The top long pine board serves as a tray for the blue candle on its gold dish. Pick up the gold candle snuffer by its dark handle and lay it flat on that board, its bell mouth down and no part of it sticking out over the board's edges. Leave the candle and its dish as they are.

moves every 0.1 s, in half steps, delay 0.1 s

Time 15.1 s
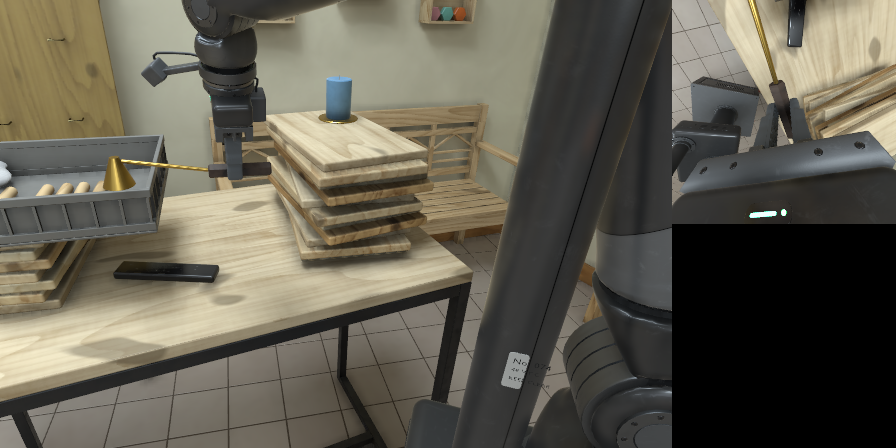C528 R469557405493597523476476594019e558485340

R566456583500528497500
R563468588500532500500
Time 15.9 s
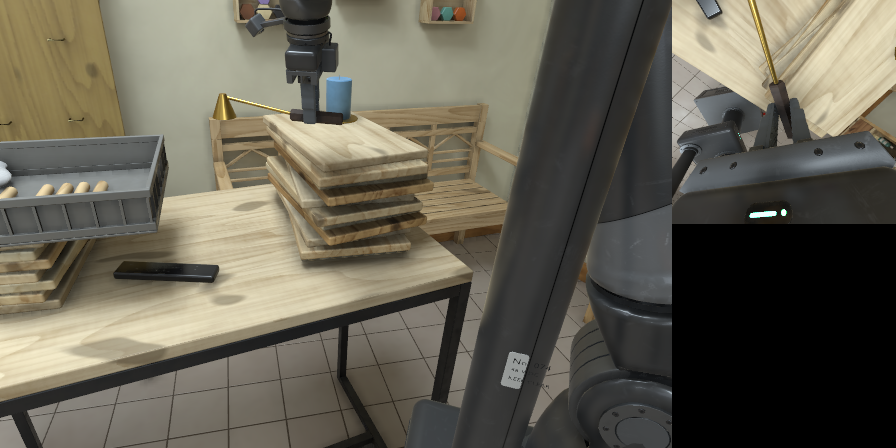C528 R496549442505597523521477595019e554488350

R566512588503534500500
R572518589501534501500
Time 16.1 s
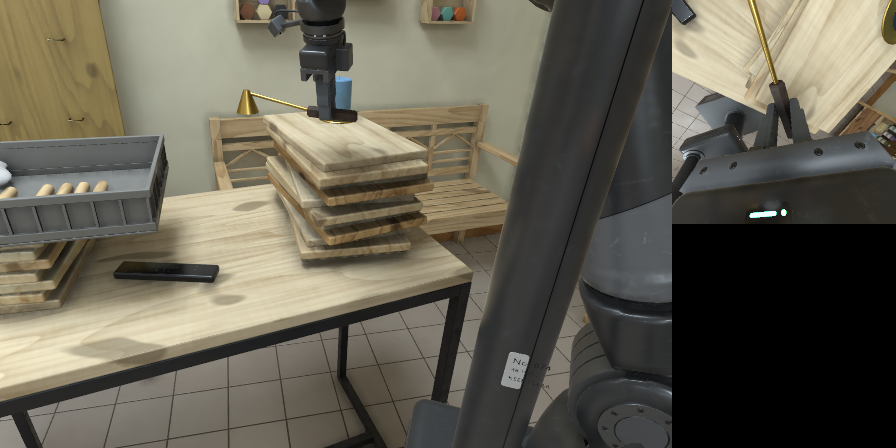C528 R502550452508597522532476592019e551489353

R569522583500530500500
R567530577500522500500
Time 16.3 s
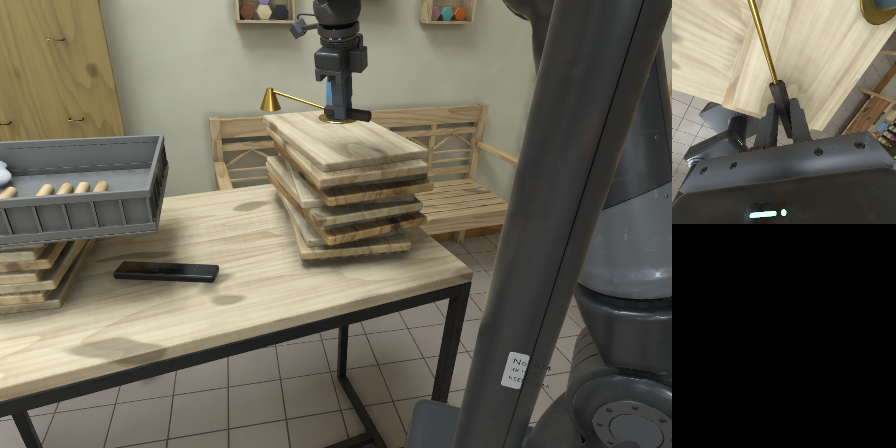C528 R510552461510597521543476587019e549491359

R560534567501514499500
R551538554
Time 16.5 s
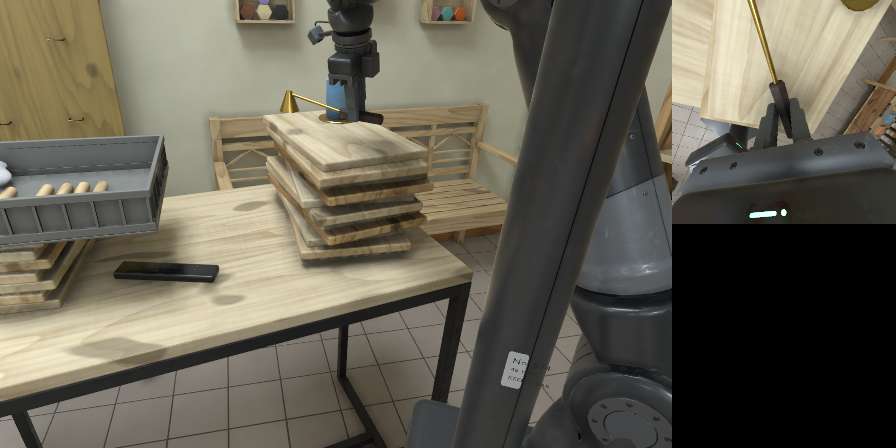C528 R516556468512597521547476585019e548493363

R538540539
R526538525
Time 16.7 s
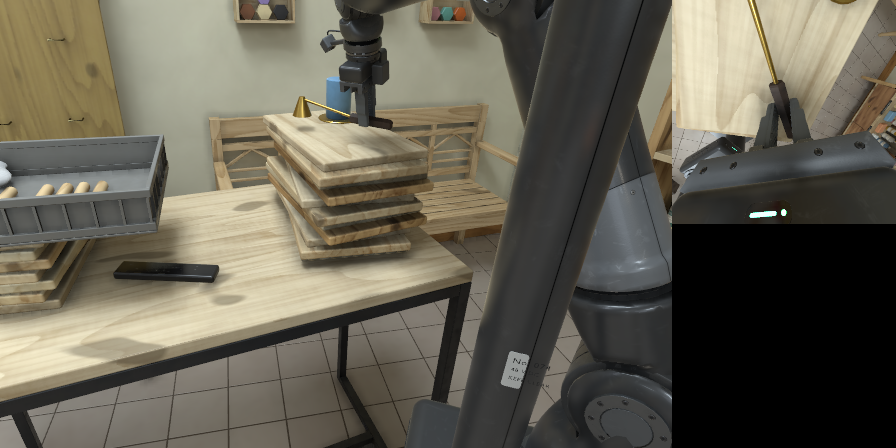C528 R520560472512597521548476584019e547494366

R515534514
R507524505
